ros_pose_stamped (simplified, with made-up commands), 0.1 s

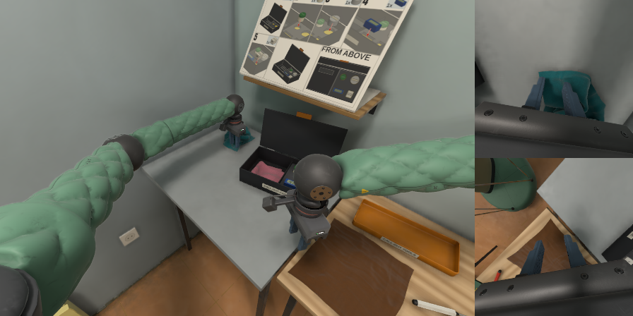R 481 -4 172, 0 0 -100, 82 58 0, 37. L 980 357 33, 0 0 -100, 48 88 0, 32. Base. Head 20 39. Camera 147 32 676, 72 27 -64, 35 -94 0
right_pose: {position: {x: 0.4808, y: -0.0037, z: 0.1723}, orientation: {x: -0.461, y: -0.887, z: 0.000, w: 0.001}}
right_gripper: {position: 0.0371}
left_pose: {position: {x: 0.9799, y: 0.3570, z: 0.0326}, orientation: {x: -0.249, y: -0.969, z: 0.000, w: 0.000}}
left_gripper: {position: 0.0319}
base: {forward: 0.0000, left: 0.0000, turn_left: 0.000}
head: {pan: 0.355, tilt: 0.679}

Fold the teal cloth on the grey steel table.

right_pose: {position: {x: 0.4805, y: -0.0038, z: 0.1724}, orientation: {x: -0.461, y: -0.887, z: -0.001, w: 0.001}}
left_pose: {position: {x: 0.9805, y: 0.3566, z: 0.0155}, orientation: {x: -0.247, y: -0.969, z: 0.000, w: 0.001}}
head: {pan: 0.356, tilt: 0.676}
